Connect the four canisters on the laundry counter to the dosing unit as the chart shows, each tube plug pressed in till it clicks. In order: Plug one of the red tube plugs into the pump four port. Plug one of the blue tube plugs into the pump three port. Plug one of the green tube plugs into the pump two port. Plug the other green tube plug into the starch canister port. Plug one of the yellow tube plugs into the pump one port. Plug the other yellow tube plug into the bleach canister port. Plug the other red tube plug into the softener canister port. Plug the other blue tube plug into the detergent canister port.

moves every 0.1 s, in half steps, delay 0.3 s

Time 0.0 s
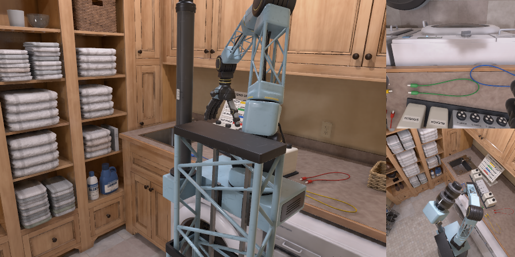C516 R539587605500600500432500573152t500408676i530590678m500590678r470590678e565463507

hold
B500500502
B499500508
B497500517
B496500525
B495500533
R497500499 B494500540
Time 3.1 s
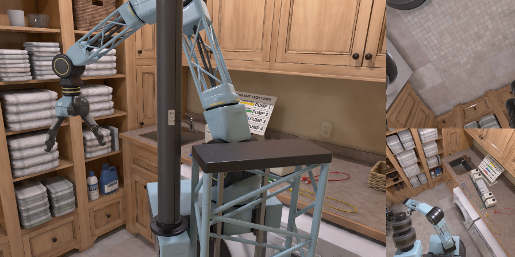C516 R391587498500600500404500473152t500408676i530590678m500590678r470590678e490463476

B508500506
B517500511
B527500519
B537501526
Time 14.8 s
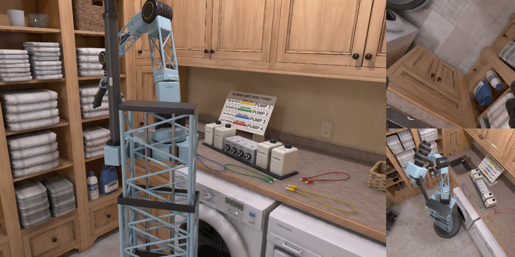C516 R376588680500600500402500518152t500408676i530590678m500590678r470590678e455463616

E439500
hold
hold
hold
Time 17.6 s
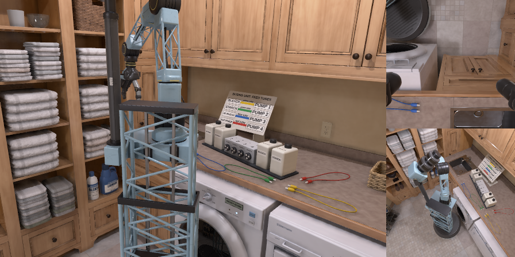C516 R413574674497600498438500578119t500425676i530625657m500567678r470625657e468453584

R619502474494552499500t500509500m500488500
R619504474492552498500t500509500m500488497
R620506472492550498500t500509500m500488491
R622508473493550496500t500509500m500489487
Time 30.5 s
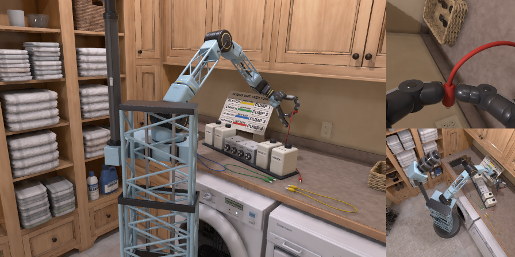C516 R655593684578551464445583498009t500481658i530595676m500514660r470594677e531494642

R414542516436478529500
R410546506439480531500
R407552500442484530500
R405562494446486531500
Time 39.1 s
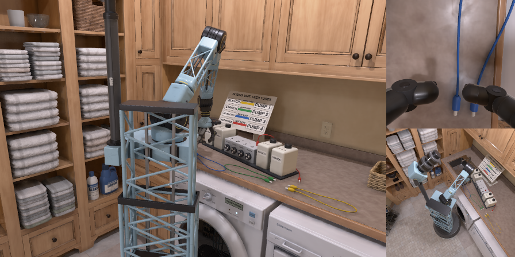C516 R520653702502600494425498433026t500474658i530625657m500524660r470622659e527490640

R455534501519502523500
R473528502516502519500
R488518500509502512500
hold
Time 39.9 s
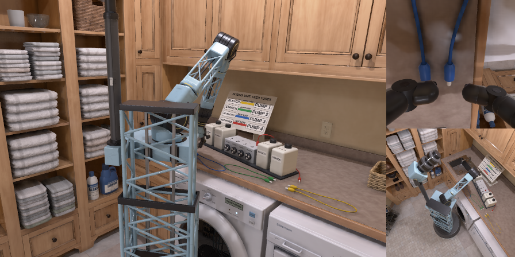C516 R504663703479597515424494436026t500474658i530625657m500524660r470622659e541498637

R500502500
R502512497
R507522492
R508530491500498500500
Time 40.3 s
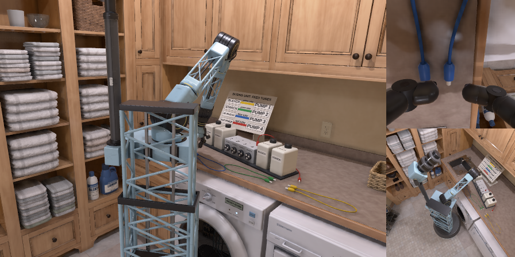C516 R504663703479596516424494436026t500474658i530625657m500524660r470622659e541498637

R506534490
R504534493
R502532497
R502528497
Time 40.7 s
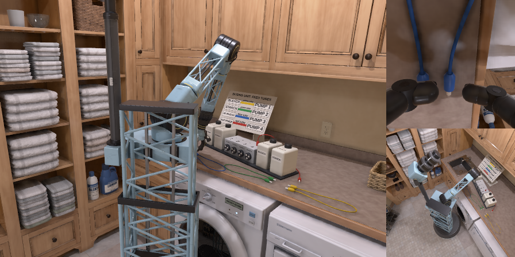C516 R505669701478596516424494435026t500474658i530625657m500524660r470622659e543502639

R501524498
R500518500
R499514502
R494510506
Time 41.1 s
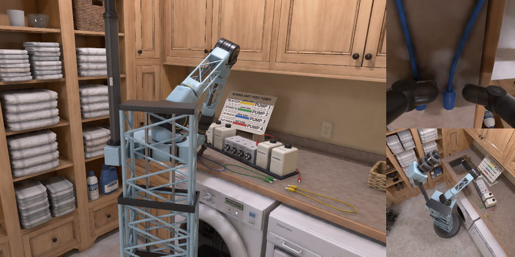C516 R506676701478596516424494435026t500474658i530625657m500524660r470622659e543506643

R489506510
R487504513
R487502513
R487502513
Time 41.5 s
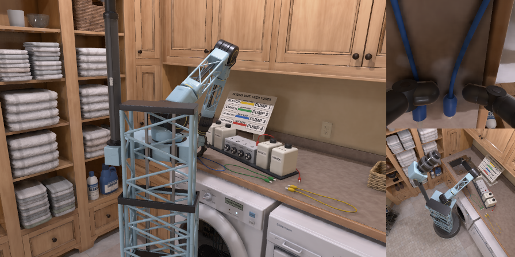C516 R505677702479596516424494435025t500475657i530625657m500524660r470622659e541507645

R487504513499498502500t500499502
R490506508
R496508502
hold
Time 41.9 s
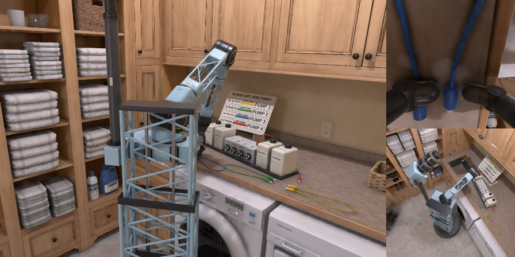C516 R503677705479596516424494435025t500475657i530625657m500524660r470622659e540507647

Rt500500501m500499500r500503498
Rt500504501m500495500
R497508501
Rm500495500
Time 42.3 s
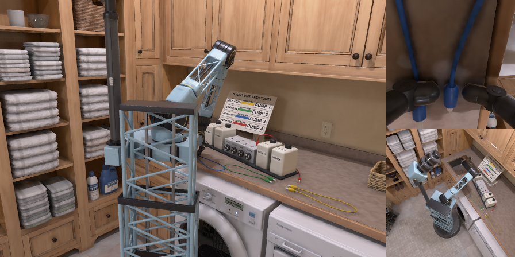C516 R503677705479596516424495435025t500475657i530625657m500523660r470623659e539507647

Rt500503501m500495500
Rm500495500
R497508498t500503501m500495500
Rt500501500m500496499
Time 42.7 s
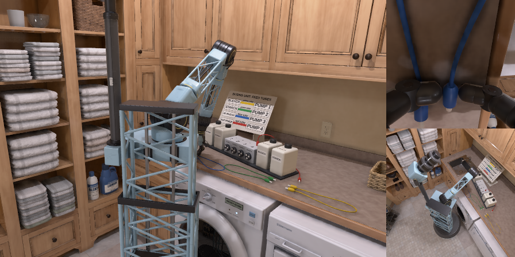C516 R503677705479596516424495435016t500478657i530625657m500518660r470624657e539507648

Rt500508497i500495505m500487493r500495505
R497510498t500513493i500493506m500478486r500493506
Rt500515492i500493506m500476484r500493506
Rt500515493i500492506m500477486r500490508
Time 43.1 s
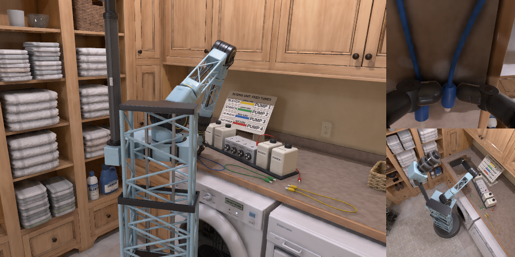C516 R503677705479596516425495435012t500479657i530624658m500515660r470624657e539507648

Ri500492506r500493505
Ri500492506r500495503
Ri500492505m500477486
Ri500492505r500501499
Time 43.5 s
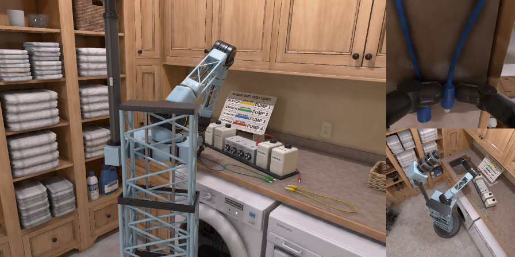C516 R503678705479596516425495435010t500480656i530614665m500514659r470611668e539507648

Ri500493504r500503498
R500500500500500500500i500493504
R498494499
R497488498499500502500t500515493i500495503
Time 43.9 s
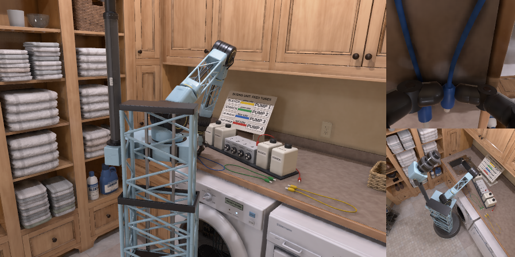C516 R503677705479596516425495435010t500480656i530605671m500514659r470603673e539508648

R499476497
R503466499497500501500
R503464499495502492500
R507466500491506483500
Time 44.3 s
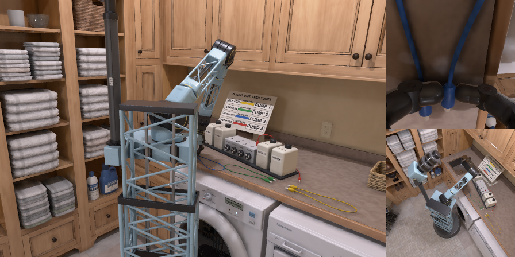C516 R502675705479596516425495435010t500481656i530599675m500514659r470604673e540505646

R520462498489508475500
R540454496486508468500
R565448493483510466500
R583448490479512466500
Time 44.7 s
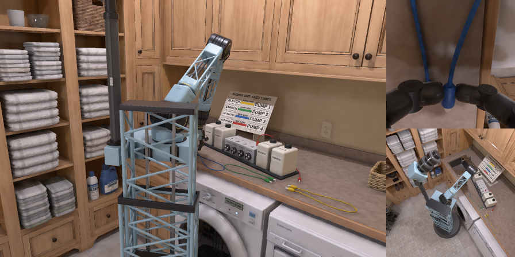C516 R505667705490599512422499438010t500481657i530599675m500514660r470604673e527496646

R595452490476512469500
R601456488477510472500
R605458489475510476500
R607460490474510477500
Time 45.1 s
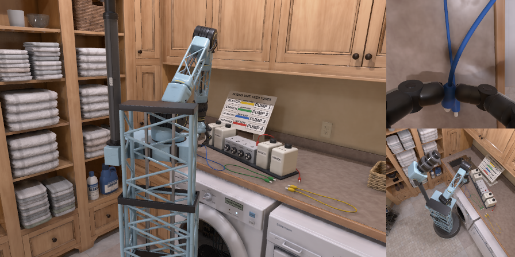C516 R522656702512599497418508443010t500481657i530599675m500514660r470604673e513488645

R608462491475512480500
R608462491475510483500
R608462491473510486500
R607462492471510487500
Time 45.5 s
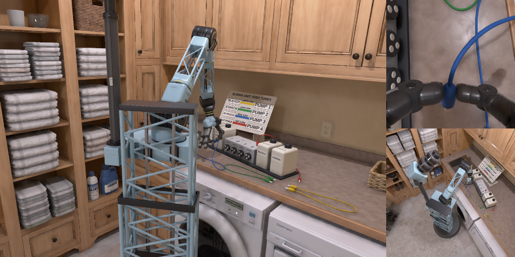C516 R545647699525594479416511448010t500481657i530599675m500514660r470604673e514489646

R609464494471512487500
R609464493471512490500
R611466495469512493500
R608468495469510493500
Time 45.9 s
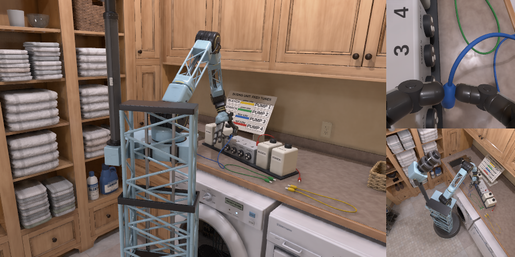C516 R568639696530586458412508453010t500481657i530598675m500514660r470604673e520496650

R597478498469510493500
R580486499473510495500
R559502498476508497500
R538514499480506498500
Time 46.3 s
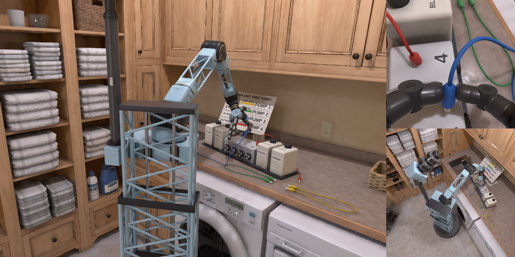C516 R590632695528573438409501459010t500481657i530598675m500514660r470604673e528509657

R517514499488502497500
R504506500
hold
hold
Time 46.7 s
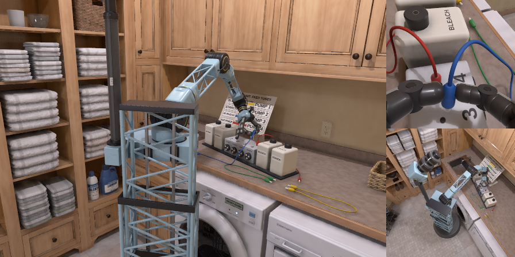C516 R599633694525564428407496464010t500481657i530598675m500514660r470604673e533522662

hold
R500510504497500498500
R499518509493500496500
R497524512493500496500
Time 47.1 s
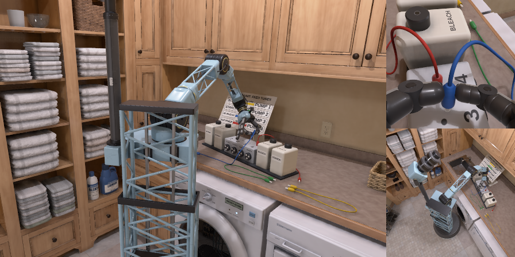C516 R599633694526564428407497463010t500481657i530598675m500514660r470604673e532522663

R497522512493500496500
R498516508495500497500
R499512506497500498500
R501506503
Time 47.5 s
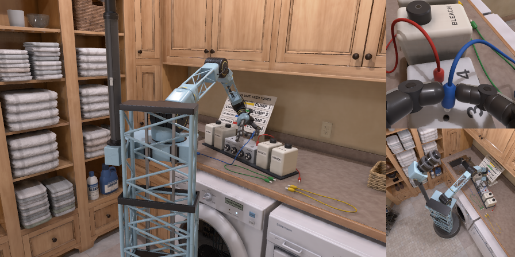C516 R599637696528560425407497464010t500481657i530598675m500514660r470604673e532529667

hold
hold
hold
R497508505498498499500
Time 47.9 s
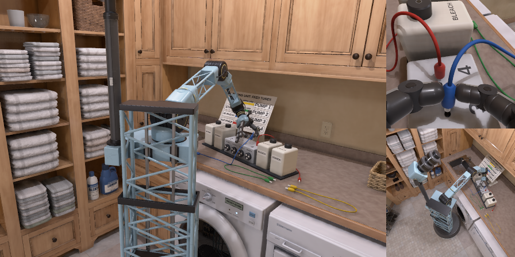C516 R598639697528558424407498464010t500481657i530598675m500514660r470604673e532532668

R494516510497498501500
R495518509
R500512504
R501508498
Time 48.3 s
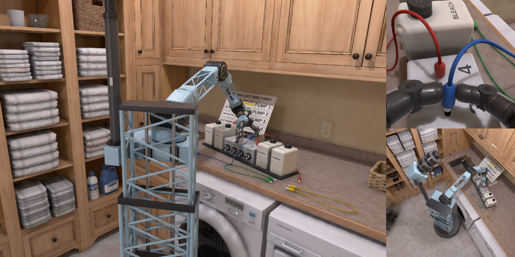C516 R598641698529557423407497463010t500481657i530598675m500514660r470604673e531534669

R499504497
R500504496
R501504494
R503504495
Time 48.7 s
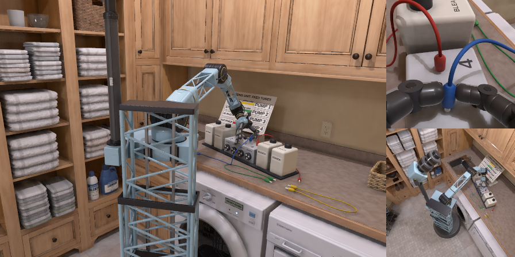C516 R598642699529557423407497463010t500481657i530598675m500514660r470604673e531536670

R502502497
R498500503
R496500511
R494500513
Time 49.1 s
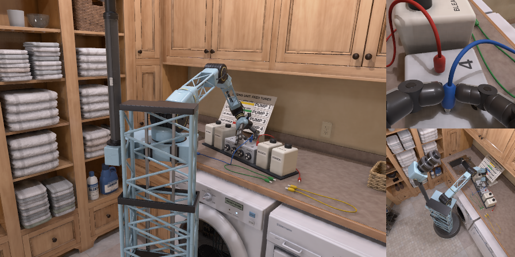C516 R598643698529557423407497463010t500481657i530598675m500514660r470604673e532536670

R496502511
R497502510
R494502510
R494502510
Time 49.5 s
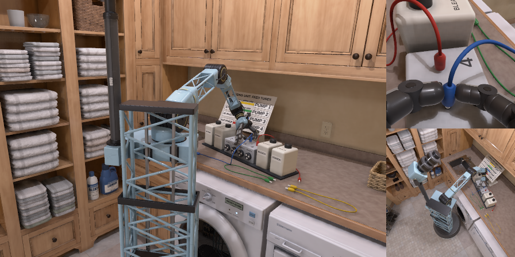C516 R598643699528557423407497463010t500481657i530598675m500514660r470604673e531537670

R496502511
hold
R497502505
hold
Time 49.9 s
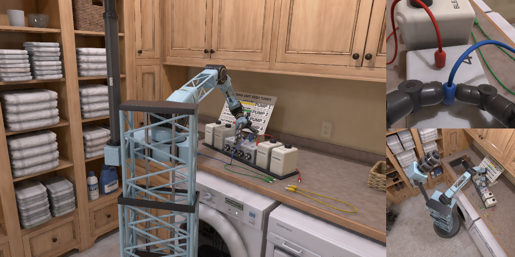C516 R597643701528557423407497463010t500481657i530598675m500514660r470604673e531538671

hold
R498502503501498503500
R500502504500496504500
R500504504
R497506505
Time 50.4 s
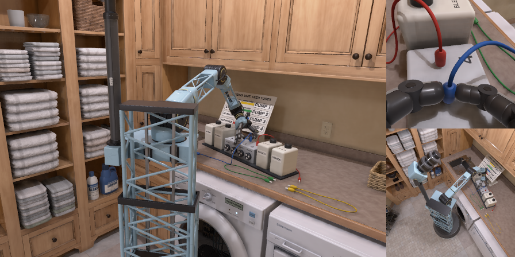C516 R597643701529557423407496463010t500481657i530598675m500514660r470605673e531538671

R497506505
R497508505
R497510505
R497510505
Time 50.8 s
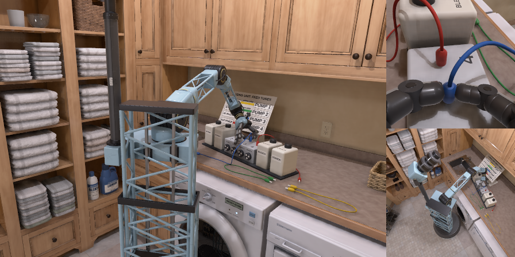C516 R597643701529557423408495462010t500481657i530598675m500514660r470605672e531538671

R498510503
R498512503
R498516503
R498520503
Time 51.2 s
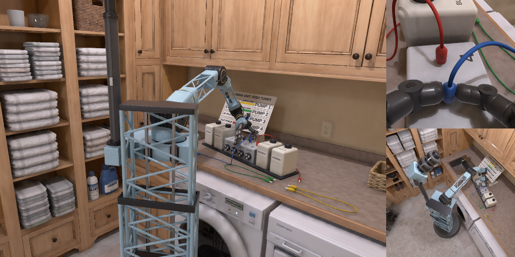C516 R597644701529557423408495462010t500481657i530598675m500514660r470605672e531539671

R498524503
R499526502
R499522502
R499524502
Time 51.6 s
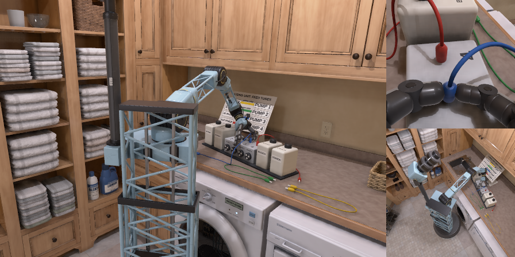C516 R597646701529557423408495462010t500481657i530598675m500515660r470605672e531541672

hold
Rt500512494m500480489
R500512500t500504498m500492497r500501500
R500504500t500499500m500499500r500499500
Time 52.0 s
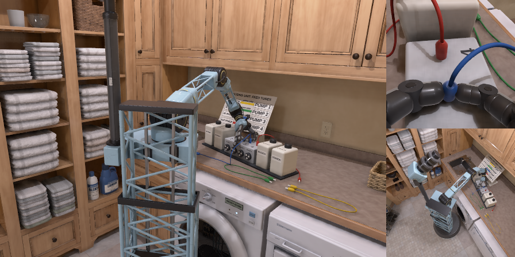C516 R597647701529558424408495462010t500481657i530598675m500515660r470606672e532541672

R500498500m500500501r500499500
R500494500t500499500m500501500r500499501
R500492500t500499500r500498502
Rt500497500m500502499
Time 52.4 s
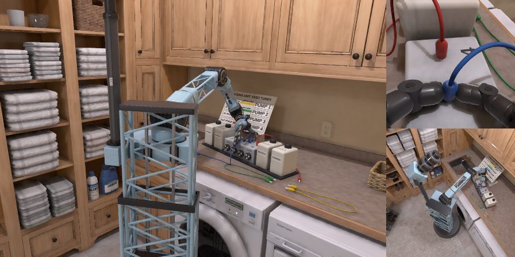C516 R597647702529558424408495462013t500480657i530598675m500516660r470605672e531540671

Rt500492501i500509495m500508499r500507496
Rt500493500i500515491m500509499
R500500500t500496500i500519488m500506500r500516489
Rt500499500i500516488m500502500r500510492
